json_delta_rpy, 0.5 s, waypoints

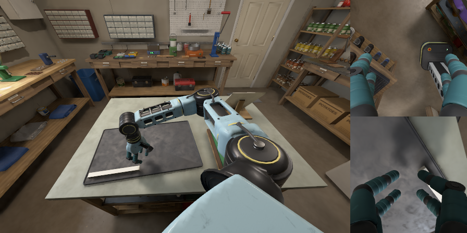R 436 -163 81, -3 2 -100, -26 97 3, 28, tips 19 -22 131, 19 22 131, -19 22 131, -19 -22 131. L 393 412 303, 0 0 -100, 0 -100 0, 112, tips 19 66 131, 19 -66 131, -19 -66 131, -19 66 131. Base. Head -47 42. Camera 110 -61 612, 50 -55 -67, -73 -68 0

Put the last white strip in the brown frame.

{"right": {"position": {"x": 59.2, "y": 119.7, "z": -10.3}, "rotation": {"roll": -1.3, "pitch": -1.8, "yaw": 35.1}, "thumb": {"thumb_x": 0.0, "thumb_y": 0.8, "thumb_z": -0.1}, "index": {"index_x": 0.0, "index_y": -0.8, "index_z": -0.1}, "middle": {"middle_x": 0.0, "middle_y": -0.3, "middle_z": -0.1}, "ring": {"ring_x": 0.0, "ring_y": 0.2, "ring_z": -0.1}}, "left": {"position": {"x": 0.0, "y": 0.7, "z": -0.2}, "rotation": {"roll": -0.1, "pitch": 0.0, "yaw": 0.0}}, "base": {"forward": 0.1, "left": 0.1, "turn_left": 0.0}}
